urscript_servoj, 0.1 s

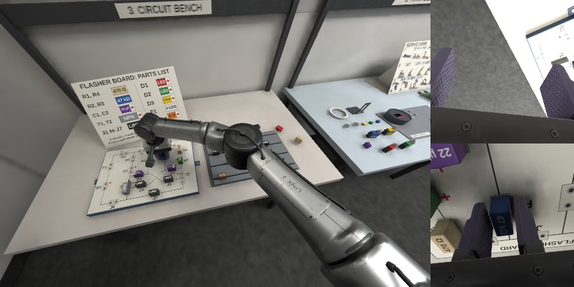R joints 85 -1 -95 49 90 -83 63, 645 27 25, 0 0 -100, 22 97 0, 26. L joints 116 62 -101 85 101 -104 64, 526 452 264, 0 0 -100, 64 -77 0, 94. Torso joints 231. Base. Head -25 52. Camera 228 -32 553, 56 -26 -79, -42 -91 0
servoj([1.4890, -0.0090, -1.6542, 0.8575, 1.5633, -1.4569, 1.0947]) # right
rq_move(183) # right
servoj([2.0321, 1.0811, -1.7566, 1.4916, 1.7658, -1.8068, 1.1085]) # left
rq_move(0) # left
set_torso([0.231])
set_base([0.000, 0.000, 0.0000])
set_head([-0.4354, 0.9055])

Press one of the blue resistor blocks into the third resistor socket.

rq_move(167) # right
set_base([0.000, 0.000, -0.0001])
